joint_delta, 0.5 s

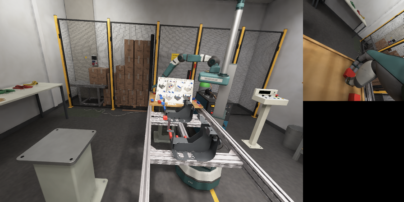R joints 4 80 66 -4 -12, 740 -36 33, 1 -13 -99, 99 10 0, 26, tips 15 24 124, 22 65 125, 4 64 125. Torso joints 937. Base. Camera -134 1434 517, 50 -80 -34, -84 -54 5

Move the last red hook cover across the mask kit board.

R502454545498505483t502522494i499486496m500496498 B500500500
